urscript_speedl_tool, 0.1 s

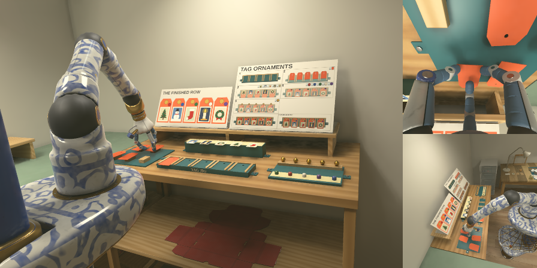R -263 359 1295, 15 95 27, -55 -14 83, 36, tips 0 -29 146, 23 17 146, -17 10 144. Base. Camera 1248, -2 24 97, 100 9 0

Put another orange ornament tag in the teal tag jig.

speedl(in_tool([0.000, 0.000, 0.000, 0.00, 0.00, 0.00]), a=5)
rq_move(217)
set_thumb([0.000, 0.000, 0.000])
set_index([0.000, 0.000, 0.000])
set_middle([0.000, 0.000, 0.000])
set_base([0.000, 0.000, 0.00])
